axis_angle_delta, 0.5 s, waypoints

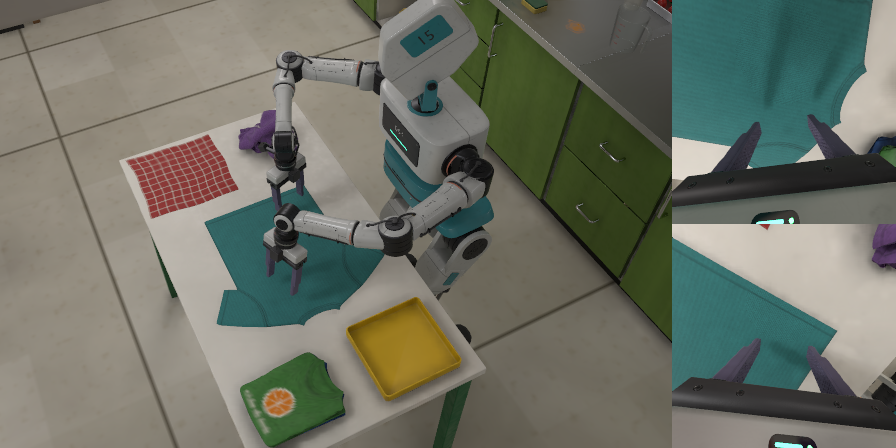R 438 -169 846, -1 0 -100, -94 -35 1, 86. L 594 121 857, 15 5 -99, -36 93 -1, 87. Base. Camera 987 1259 2557, -29 -57 -77, -89 46 -1

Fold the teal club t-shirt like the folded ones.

right position: -2.1 -1.9 0.4; rotation: -0.04 -0.01 -1.00 7.1; gripper: 6.2
left position: -11.5 0.3 0.6; rotation: -0.07 0.16 0.99 23.8; gripper: 6.1
base: 0.0 0.0 0.0
